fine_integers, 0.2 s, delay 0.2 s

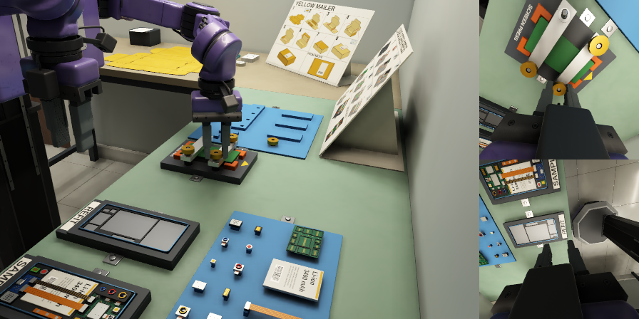R 381 -268 156, 0 0 -100, -100 0 0, 33. L 520 -28 55, 1 0 -100, 90 45 0, 25. Base. Camera 785 -702 411, -27 85 -46, 95 32 4
38072,-26810,15644,22228,-22201,22,3309,52049,-2772,5523,16510,26667,29,2509,0,0,0

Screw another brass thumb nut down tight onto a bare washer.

38047,-26825,15655,22225,-22204,27,3309,52028,-2793,5502,23333,20959,4,0,-2,-1,3
